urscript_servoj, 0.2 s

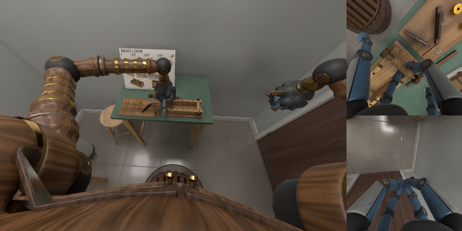R joints 89 80 -83 128 69 -94 76, 556 -510 218, 27 -15 -95, 72 -62 31, 5, tips 0 -13 178, 11 0 179, 0 12 178, -12 0 178. L joints 40 84 -100 112 81 -83 -13, 606 119 83, -2 0 -100, -7 100 0, 17, tips 0 19 178, 123 0 175, 0 -18 178, -116 0 177. Torso joints 303. Base. Camera 104 6 732, 52 6 -85, 12 -99 0
servoj([1.5496, 1.3945, -1.4464, 2.2297, 1.2092, -1.6454, 1.3262]) # right
rq_move(249) # right
set_thumb([0.000, -0.013, 0.178]) # right
set_index([0.011, 0.000, 0.179]) # right
set_middle([0.000, 0.012, 0.178]) # right
set_ring([-0.012, 0.000, 0.178]) # right
servoj([0.7061, 1.4706, -1.7528, 1.9531, 1.4210, -1.4424, -0.2343]) # left
rq_move(233) # left
set_thumb([0.000, 0.019, 0.178]) # left
set_index([0.123, 0.000, 0.175]) # left
set_middle([0.000, -0.018, 0.178]) # left
set_ring([-0.116, 0.000, 0.177]) # left
set_torso([0.303])
set_base([0.000, 0.000, 0.0000])

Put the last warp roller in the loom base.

rq_move(255) # right
set_thumb([0.000, -0.011, 0.177]) # right
set_index([0.007, 0.000, 0.176]) # right
set_middle([0.000, 0.008, 0.176]) # right
set_ring([-0.009, 0.000, 0.176]) # right
servoj([0.7039, 1.4632, -1.7575, 1.9441, 1.4199, -1.4409, -0.2404]) # left
rq_move(252) # left
set_thumb([0.000, 0.012, 0.175]) # left
set_index([0.129, 0.000, 0.171]) # left
set_middle([0.000, -0.008, 0.173]) # left
set_ring([-0.117, 0.000, 0.177]) # left
set_base([0.000, 0.000, -0.0001])
